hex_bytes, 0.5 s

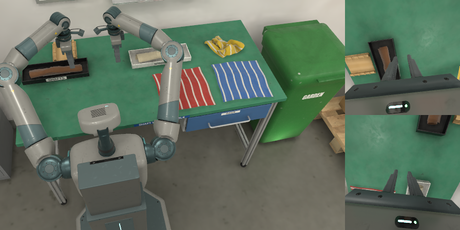R -237 1183 1271, 0 100 0, -24 0 97, 33. L -467 1184 1215, 1 100 0, 24 0 -97, 34. Base. Camera 2195, 4 80 60, 100 -5 0

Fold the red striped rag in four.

8087FD7FD800800800BD67FA8027FF800800800BC879858B800
